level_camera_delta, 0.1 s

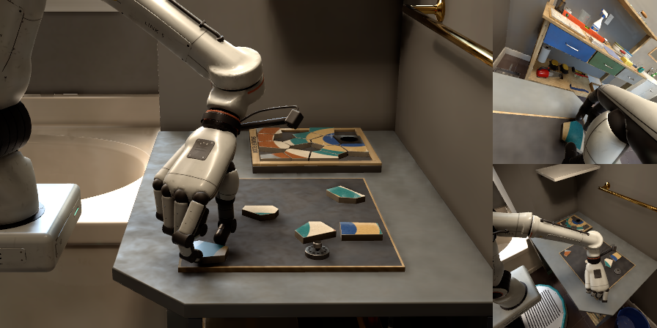R -60 520 1109, 0 100 0, -48 0 -88, 31, tips 23 30 157, 23 103 158, 9 62 105, -14 57 94, -31 56 85. Base. Camera 535, 0 32 95, 100 0 0

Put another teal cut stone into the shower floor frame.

R500500500500500500495t501504497i500496498m500500500r500500500l500500500 B500500500
